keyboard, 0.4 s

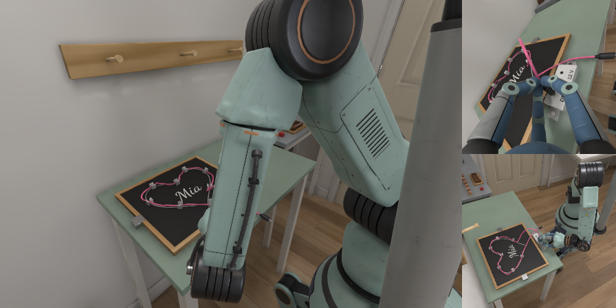R -15 420 436, -2 36 93, 44 84 -32, 0, tips 0 -6 148, 8 6 148, -7 2 148. Base. Camera 1271, 2 50 87, 100 -3 0

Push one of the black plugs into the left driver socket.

> d3 f2 s6 z38 thumb 0 12 -10 index -12 -7 -16 middle 13 -7 -17
